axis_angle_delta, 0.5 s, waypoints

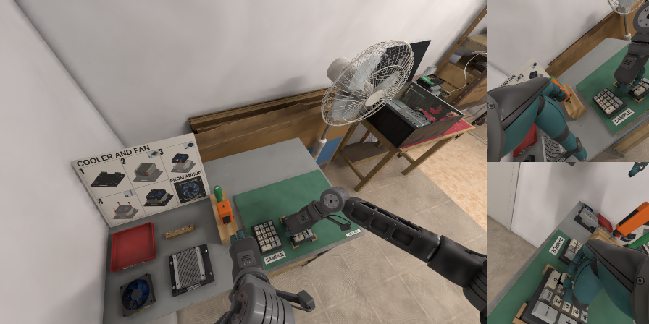R 399 -257 45, 1 -2 -100, -10 100 -2, 4, tips 17 33 107, 18 59 108, 7 45 63, -10 42 56. L 314 -53 248, 0 0 -100, -100 0 0, 96, tips 15 12 123, 21 -106 124, 4 -106 125, -13 -107 122. Base. Camera 231 -17 798, 57 -14 -81, -23 -97 0

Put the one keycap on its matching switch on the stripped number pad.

right position: 0.1 0.0 -0.4; rotation: 0.20 -0.04 -0.98 1.3; gripper: 0.1; thumb: 0.1 0.3 -0.2; index: 0.1 -0.5 -0.3; middle: 0.0 0.0 0.0; ring: 0.0 -0.1 0.1
left position: 0.0 0.0 0.0
base: 0.1 0.0 0.0
